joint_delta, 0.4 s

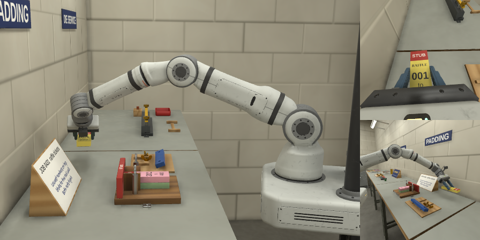R joints 0 62 54 124 -57 -82, 842 -161 100, 28 -69 -67, -93 -36 -1, 50. Torso joints 513. Base. Camera 187 1342 502, 18 -96 -20, -98 -19 1

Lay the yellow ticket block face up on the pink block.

R466301860333683616490 B500500500
